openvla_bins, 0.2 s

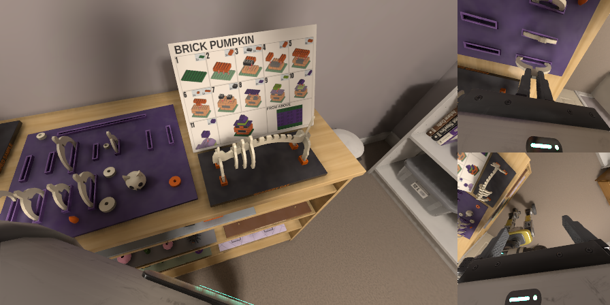R 319 -124 33, 0 60 80, 96 23 -17, 110. L -536 97 428, 0 60 80, 33 76 -56, 13. Base. Head 17 53. Camera 505, 0 -60 -80

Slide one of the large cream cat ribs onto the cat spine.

128 128 128 128 128 128 255 129 112 107 128 128 128 0 128 128 128 128 128
